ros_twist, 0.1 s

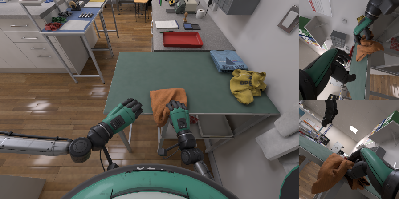R 391 -92 931, 81 16 -56, 55 11 83, 15, tips 15 31 125, 21 61 126, 4 61 125, -12 61 122, -28 63 109. L 336 74 988, 73 -7 -68, -35 82 -45, 52, tips 15 -13 125, 21 -80 125, 4 -80 125, -12 -81 121, -28 -83 109. Base. Head 0 52. Camera 86 0 1416, 60 0 -80, 0 -100 0

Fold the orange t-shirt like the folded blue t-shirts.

right_twist: {linear: {x: -0.005, y: 0.000, z: -0.001}, angular: {x: -0.01, y: 0.11, z: -0.04}}
right_gripper: {position: 0.007}
right_thumb: {thumb_x: 0.000, thumb_y: 0.013, thumb_z: 0.000}
right_index: {index_x: 0.000, index_y: 0.000, index_z: 0.000}
right_middle: {middle_x: 0.000, middle_y: 0.000, middle_z: 0.000}
right_ring: {ring_x: 0.000, ring_y: 0.000, ring_z: 0.000}
right_little: {little_x: 0.000, little_y: 0.000, little_z: 0.000}
left_twist: {linear: {x: 0.000, y: 0.000, z: 0.000}, angular: {x: 0.00, y: 0.00, z: 0.00}}
left_gripper: {position: 0.052}
left_thumb: {thumb_x: 0.000, thumb_y: 0.000, thumb_z: 0.000}
left_index: {index_x: 0.000, index_y: 0.000, index_z: 0.000}
left_middle: {middle_x: 0.000, middle_y: 0.000, middle_z: 0.000}
left_ring: {ring_x: 0.000, ring_y: 0.000, ring_z: 0.000}
left_little: {little_x: 0.000, little_y: 0.000, little_z: 0.000}
cmd_vel: {linear: {x: 0.000, y: 0.000}, angular: {z: 0.00}}
head: {pan: 0.00, tilt: 0.00}
